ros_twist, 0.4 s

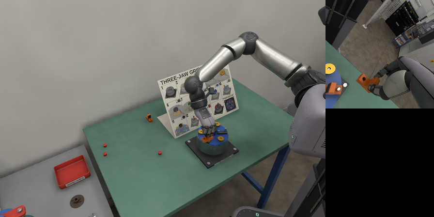R 412 2 1046, 0 0 -100, -65 76 0, 7, tips 13 25 104, 14 50 105, 6 38 52, -8 36 47. Base. Camera 373 659 1721, 24 -73 -64, -96 -27 -5

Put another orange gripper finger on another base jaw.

twist: {linear: {x: -0.077, y: -0.171, z: 0.019}, angular: {x: 0.02, y: 0.00, z: -0.70}}
gripper: {position: 0.000}
thumb: {thumb_x: 0.000, thumb_y: 0.000, thumb_z: 0.000}
index: {index_x: 0.000, index_y: 0.000, index_z: 0.000}
middle: {middle_x: 0.000, middle_y: 0.000, middle_z: 0.000}
ring: {ring_x: 0.000, ring_y: 0.000, ring_z: 0.000}
cmd_vel: {linear: {x: 0.000, y: 0.000}, angular: {z: 0.000}}
